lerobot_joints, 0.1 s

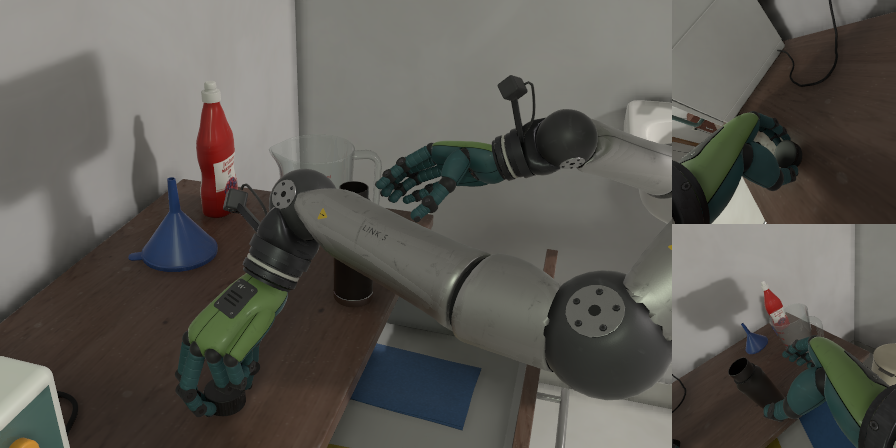R joints 20 5 -51 105 -26 -68 117, 550 82 937, 54 65 -54, 77 -64 -1, 81, tips 15 0 125, 21 95 126, 4 96 125, -12 96 122, -27 93 108. L joints 42 38 -43 75 15 -91 89, 619 416 838, 0 1 -100, -37 -93 -1, 37, tips 15 -21 124, 24 -73 125, 6 -73 125, -9 -41 58, -21 -40 52. Camera 230 917 1368, 40 -79 -47, -89 -45 -1
{"right_j1.pos": 20.3, "right_j2.pos": 4.6, "right_j3.pos": -50.5, "right_j4.pos": 105.1, "right_j5.pos": -26.3, "right_j6.pos": -67.9, "right_j7.pos": 116.6, "right_grip.pos": 84, "right_thumb_x.pos": 15.2, "right_thumb_y.pos": 0.0, "right_thumb_z.pos": 124.7, "right_index_x.pos": 20.7, "right_index_y.pos": 95.3, "right_index_z.pos": 125.7, "right_middle_x.pos": 4.3, "right_middle_y.pos": 96.2, "right_middle_z.pos": 125.4, "right_ring_x.pos": -12.2, "right_ring_y.pos": 96.0, "right_ring_z.pos": 121.5, "right_little_x.pos": -27.1, "right_little_y.pos": 93.0, "right_little_z.pos": 107.7, "left_j1.pos": 42.0, "left_j2.pos": 37.5, "left_j3.pos": -42.9, "left_j4.pos": 74.8, "left_j5.pos": 14.5, "left_j6.pos": -90.5, "left_j7.pos": 88.8, "left_grip.pos": 38, "left_thumb_x.pos": 15.4, "left_thumb_y.pos": -21.5, "left_thumb_z.pos": 124.3, "left_index_x.pos": 23.8, "left_index_y.pos": -73.1, "left_index_z.pos": 125.1, "left_middle_x.pos": 5.9, "left_middle_y.pos": -73.3, "left_middle_z.pos": 125.0, "left_ring_x.pos": -9.5, "left_ring_y.pos": -40.6, "left_ring_z.pos": 57.5, "left_little_x.pos": -21.2, "left_little_y.pos": -39.9, "left_little_z.pos": 52.0}

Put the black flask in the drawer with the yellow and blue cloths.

{"right_j1.pos": 18.6, "right_j2.pos": 3.5, "right_j3.pos": -50.2, "right_j4.pos": 98.8, "right_j5.pos": -33.2, "right_j6.pos": -56.7, "right_j7.pos": 125.8, "right_grip.pos": 73, "right_thumb_x.pos": 15.2, "right_thumb_y.pos": 10.0, "right_thumb_z.pos": 125.7, "right_index_x.pos": 20.7, "right_index_y.pos": 90.4, "right_index_z.pos": 126.7, "right_middle_x.pos": 4.3, "right_middle_y.pos": 92.2, "right_middle_z.pos": 125.4, "right_ring_x.pos": -12.2, "right_ring_y.pos": 94.0, "right_ring_z.pos": 121.5, "right_little_x.pos": -28.1, "right_little_y.pos": 95.0, "right_little_z.pos": 106.7, "left_j1.pos": 45.8, "left_j2.pos": 36.4, "left_j3.pos": -42.2, "left_j4.pos": 75.5, "left_j5.pos": 14.8, "left_j6.pos": -99.9, "left_j7.pos": 93.0, "left_grip.pos": 23, "left_thumb_x.pos": 16.0, "left_thumb_y.pos": -32.3, "left_thumb_z.pos": 121.7, "left_index_x.pos": 22.9, "left_index_y.pos": -66.9, "left_index_z.pos": 124.1, "left_middle_x.pos": 6.0, "left_middle_y.pos": -67.3, "left_middle_z.pos": 123.3, "left_ring_x.pos": -10.5, "left_ring_y.pos": -41.6, "left_ring_z.pos": 56.5, "left_little_x.pos": -20.9, "left_little_y.pos": -40.1, "left_little_z.pos": 51.7}
